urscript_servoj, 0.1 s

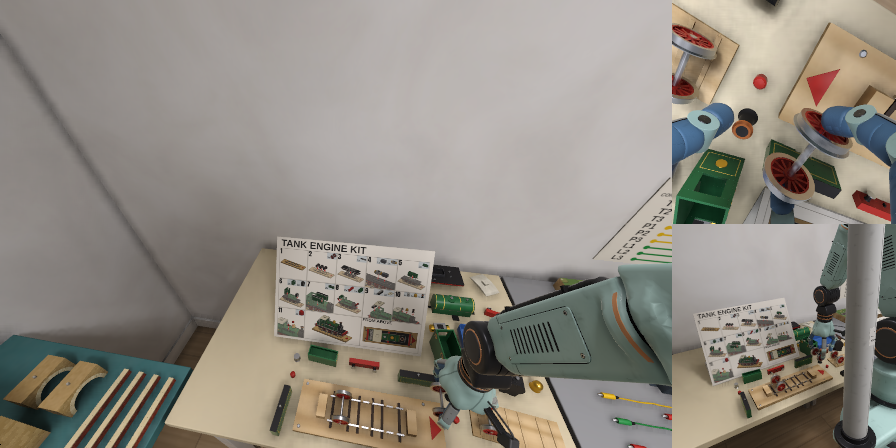R joints -3 6 144 -4 21 -80, 266 7 93, 1 -2 -100, 5 100 -2, 65, tips 0 -46 147, 33 17 147, -34 18 148. Torso joints 256. Base. Camera 58 224 716, 77 12 -63, 16 -99 0
servoj([-0.0437, 0.1058, 2.5094, -0.0754, 0.3633, -1.4037])
rq_move(138)
set_thumb([0.000, -0.046, 0.147])
set_index([0.033, 0.017, 0.147])
set_middle([-0.034, 0.018, 0.148])
set_torso([0.256])
set_base([0.000, 0.000, 0.0000])

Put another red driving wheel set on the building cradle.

servoj([-0.2117, 0.1261, 2.5159, -0.1108, 0.3344, -1.2115])
rq_move(164)
set_index([0.029, 0.016, 0.147])
set_middle([-0.029, 0.017, 0.147])
set_base([0.000, 0.000, -0.0001])
